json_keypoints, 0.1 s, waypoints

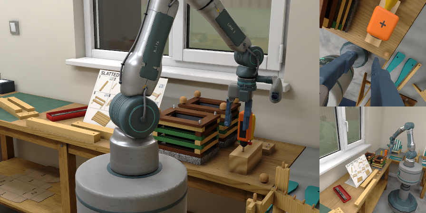R 300 -320 199, 0 2 -100, -15 -99 -2, 45. Base. Camera -1107 -351 647, 94 22 -27, 23 -97 0
{"arm": {"points": [300.0, -322.3, 318.8, 304.9, -288.3, 199.3, 295.1, -352.5, 198.3]}, "base": [0.0, 0.0, 0.000]}

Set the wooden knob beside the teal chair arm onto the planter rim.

{"arm": {"points": [289.0, -376.7, 296.3, 296.2, -344.5, 176.5, 280.3, -407.5, 176.2]}, "base": [-0.2, -0.4, 0.000]}
